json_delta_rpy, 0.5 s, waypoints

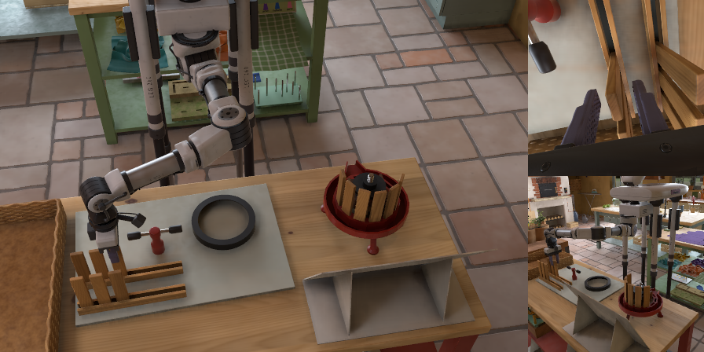R 741 -273 146, 0 0 -100, 100 3 0, 36. Base. Camera 1698 -50 1439, -66 11 -74, 16 99 0

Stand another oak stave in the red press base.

{"arm": {"position": {"x": -0.1, "y": 0.1, "z": -2.8}, "rotation": {"roll": -0.1, "pitch": -0.1, "yaw": 0.0}, "grip": 0.00}, "base": {"forward": -0.1, "left": -0.1, "turn_left": 0.0}}
